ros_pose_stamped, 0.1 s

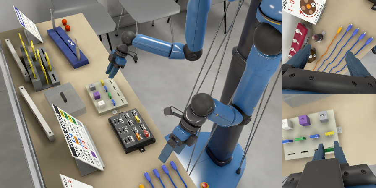R 427 -386 81, 49 0 -87, -1 -100 0, 28. L 459 270 256, 50 7 -87, -81 -33 -49, 94. Base. Camera 846 779 1216, -32 -61 -72, -89 45 1
right_pose: {position: {x: 0.4266, y: -0.3855, z: 0.0809}, orientation: {x: 0.968, y: -0.005, z: 0.252, w: 0.000}}
right_gripper: {position: 0.0278}
left_pose: {position: {x: 0.4592, y: 0.2704, z: 0.2555}, orientation: {x: -0.792, y: 0.553, z: -0.191, w: 0.176}}
left_gripper: {position: 0.0940}
base: {forward: 0.0000, left: 0.0000, turn_left: 0.000}

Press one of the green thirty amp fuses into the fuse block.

right_pose: {position: {x: 0.4262, y: -0.3510, z: 0.1055}, orientation: {x: 0.968, y: -0.005, z: 0.251, w: 0.000}}
right_gripper: {position: 0.0178}
left_pose: {position: {x: 0.4589, y: 0.2707, z: 0.2555}, orientation: {x: -0.792, y: 0.553, z: -0.191, w: 0.176}}
base: {forward: 0.0002, left: 0.0001, turn_left: 0.000}
